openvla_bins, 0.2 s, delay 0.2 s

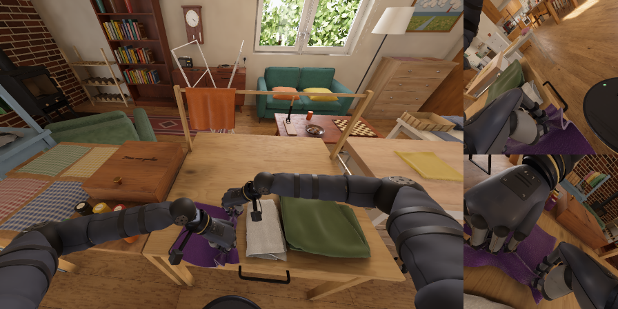R 1 236 620, 1 75 66, -98 -11 14, 3, tips 16 32 124, 21 50 126, 5 50 126, -13 47 122, -27 49 109. L -23 319 523, 6 75 65, -98 -7 17, 1, tips 15 -32 124, 22 -47 125, 6 -48 125, -12 -48 122, -28 -49 109. Base. Head 0 41. Camera 1437, 0 -75 -66

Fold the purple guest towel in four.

113 118 123 126 137 123 0 128 128 128 128 128 128 128 128 128 128 128 128 128 128 128 112 117 124 127 137 123 0 128 128 128 128 128 128 128 128 128 128 128 128 128 128 128 128 128 128 128 128
